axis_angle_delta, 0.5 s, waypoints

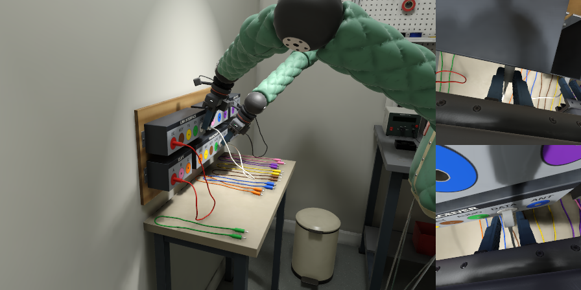R 855 -89 932, 58 0 -81, 0 -100 0, 27. L 857 106 1046, 37 0 -93, 0 -100 0, 16. Base. Camera 424 1116 1321, 34 -89 -30, -93 -36 1

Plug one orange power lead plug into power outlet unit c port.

right position: -0.5 -0.1 0.7
left position: -0.3 0.1 0.8; rotation: -0.22 -0.98 0.00 0.6; gripper: 2.7
base: 0.0 0.0 0.0
